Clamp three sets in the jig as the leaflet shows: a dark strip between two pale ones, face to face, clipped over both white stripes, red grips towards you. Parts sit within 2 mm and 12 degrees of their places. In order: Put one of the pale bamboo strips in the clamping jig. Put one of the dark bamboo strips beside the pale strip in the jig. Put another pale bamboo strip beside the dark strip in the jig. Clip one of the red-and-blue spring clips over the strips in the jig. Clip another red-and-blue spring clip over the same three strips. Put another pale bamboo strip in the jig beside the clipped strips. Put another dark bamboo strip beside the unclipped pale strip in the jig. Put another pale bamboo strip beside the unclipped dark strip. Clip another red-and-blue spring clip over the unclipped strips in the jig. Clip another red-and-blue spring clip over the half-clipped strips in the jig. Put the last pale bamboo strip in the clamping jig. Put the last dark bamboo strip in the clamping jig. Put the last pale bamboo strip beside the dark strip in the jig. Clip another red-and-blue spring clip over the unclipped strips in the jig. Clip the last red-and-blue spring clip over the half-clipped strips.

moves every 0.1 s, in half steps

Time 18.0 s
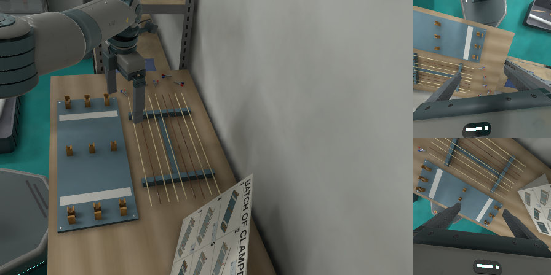C543 R466658440500600500562500422128e436574362 L428657536500600500438500578128e372596600

R496498499 L496498501
B499497500
B496490500
B491479500
B487468499
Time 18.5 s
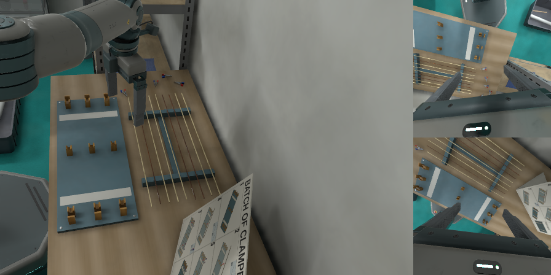C543 R467657436500600499562500422128e437575358 L429657531500600500438500578128e373596595

R498498486 B483459499
B480452499
B478446499
B477443499
B477442499
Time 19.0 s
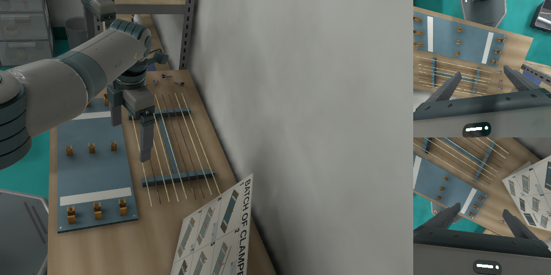C543 R475657409500600500562500421128e445575330 L437656504500600500438500579128e382596568

B477442499
B478445499
B479450499
B482457499
B486465499
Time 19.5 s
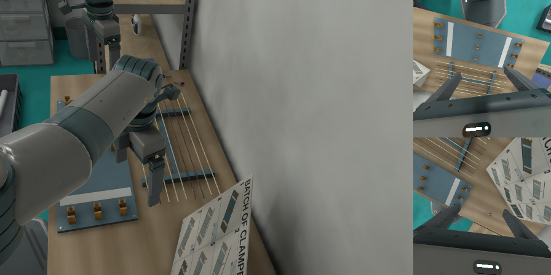C543 R483658377500600500562500421128e452574301 L446656473500600500439499579128e390596540

B490474499
B494485500
B500494497
B510497484
B522494466
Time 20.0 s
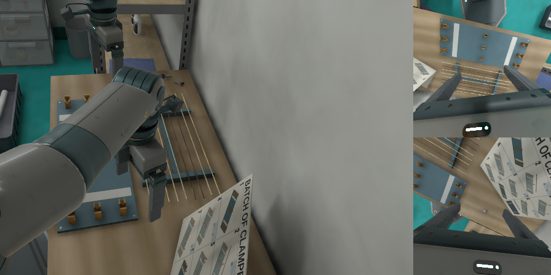C543 R485656368500600500559500419128e454574292 L451656466500600500441500581128e396596532

B533490451
B539488443
B538488443
B532490452
B521493468
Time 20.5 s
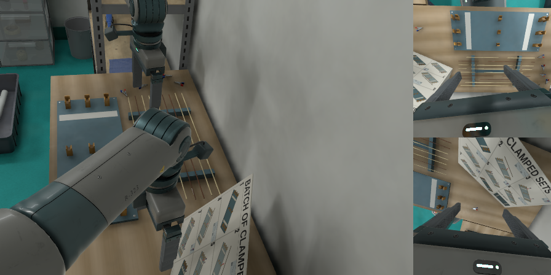C543 R496659345499600500543501410128e448575277 L480657447499600500457499590128e436596523

hold
hold
hold
hold
hold
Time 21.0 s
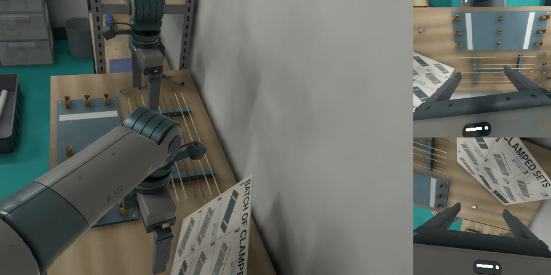C543 R493657344500600500542500409128e447574275 L479656446500600500458500591128e440596521

hold
hold
hold
hold
R494496500
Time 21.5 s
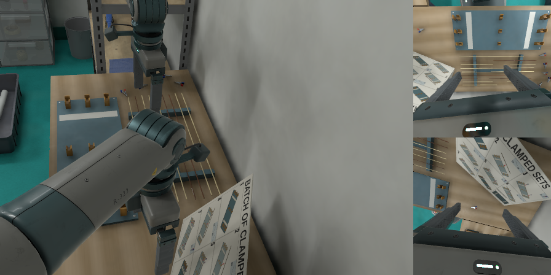C543 R494657344500600500542500409128e447574275 L479656446500600500458500591128e441596521

hold
hold
L494514510500488500460
L489530522500476500460
L484556540500458500460
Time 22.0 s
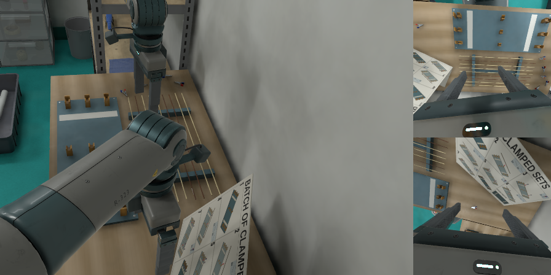C543 R494658344500600500542500409128e447575275 L479660448500600500451500587088e440598522

L480574551500444500460
L477588560500432500460
L476596564499426498460
L474600567499424498467
L474600565500424500500
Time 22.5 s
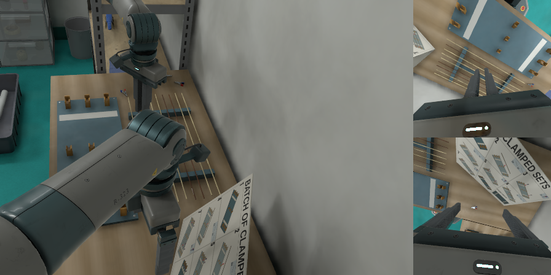C543 R494658344500600500542500409128e447575275 L475679461500600500415500552015e432610533

L474600565500424500500
L474600565500424500500
L474600567500424500500
L474600567500424500500
L476606564499426498500
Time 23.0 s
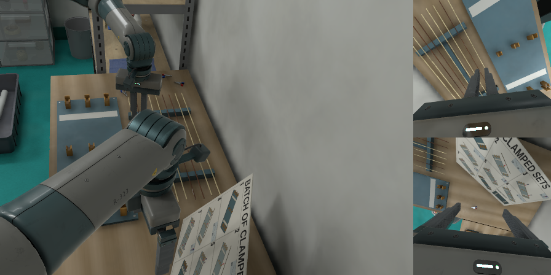C543 R494657344500600500542500409128e447575275 L470701474499600500400499499015e420625541

L479608560501432498500
L483600544501452498500
L488586526502472499500
L492558510500488500500
L497534503
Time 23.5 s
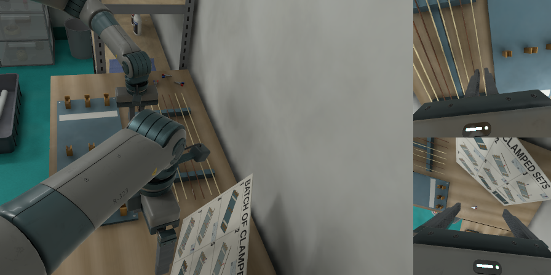C543 R494658344500600500542500409128e447575275 L468719481499600500404499471015e411636543

hold
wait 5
L496498501
hold
hold
L496508501
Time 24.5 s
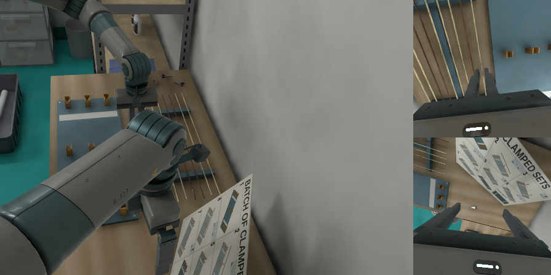C543 R494658344500600500542500409128e447575275 L468720481500600500404500471015e411637543

L496516501
L496520501
L498518501
hold
L498506501
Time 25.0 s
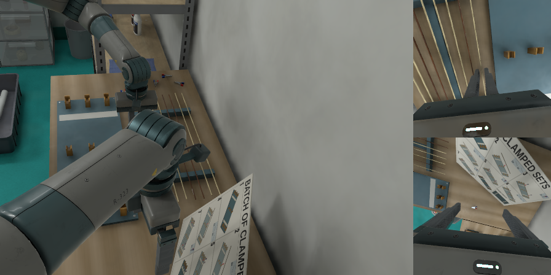C543 R494658344500600500542500409128e447575275 L467724481500600500404500471015e410639542

hold
hold
hold
L498498501499500498485
hold
hold
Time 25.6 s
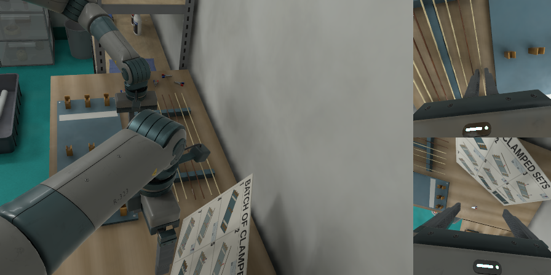C543 R494658344500600500542500409128e447575275 L467724481500600500404500471015e410639542

hold
hold
hold
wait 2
L496480501
L492462500
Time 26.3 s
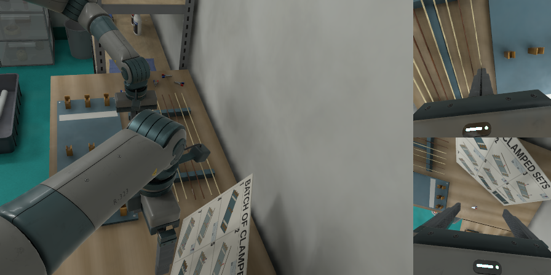C543 R494658344500600500542500409128e447575275 L467724481500600500404500471001e410639542

L472444495
L447440487
L418456480
L403478476
L411502478
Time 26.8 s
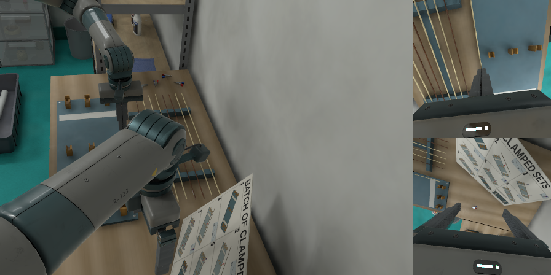C543 R494657344500600500542500409128e447575275 L454714478501600500404501471001e406636547

L432518485
L463520491
L481516497
L494508500501500502500
hold
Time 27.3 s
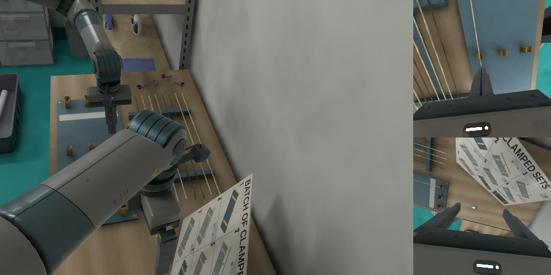C543 R494658344500600500542500409128e447575275 L448717477500600500404500471001e403640548

hold
hold
L496506501
L498512501
L498516501
L499516502
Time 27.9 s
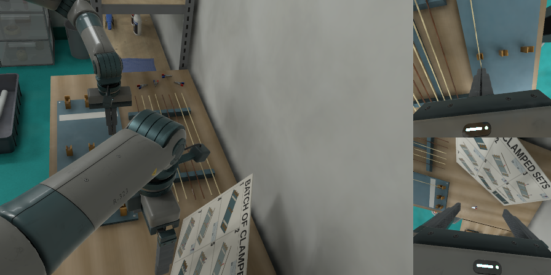C543 R494657344500600500542500409128e447575275 L448719477500600500404500471001e403640548

L501512502
L503506503
hold
L502498501
hold
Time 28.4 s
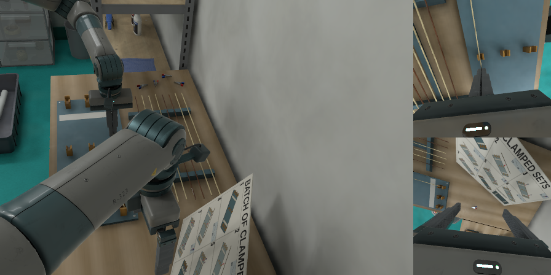C543 R494657344500600500542500409128e447575275 L448721477500600500404500471001e403641547

hold
L501498502499498498514
hold
hold
hold
hold
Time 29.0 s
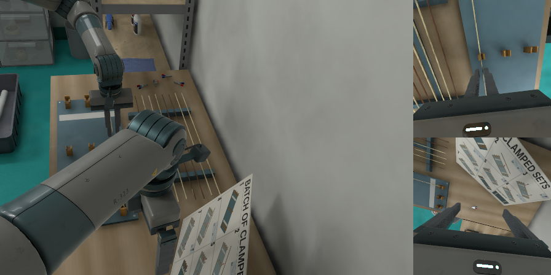C543 R494657344500600500542500409128e447575275 L449721477500600500404500470015e402641547

hold
L502482501
L514466505
L543466515
L573478526
L598494534
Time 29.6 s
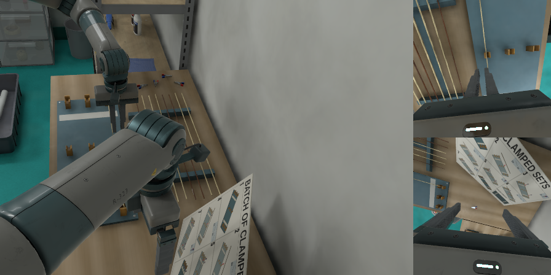C543 R494657344500600500542500409128e447575275 L453717478500600500404500470015e405638547

L609502535
L594512533
L571518525
L540516516
L517512508
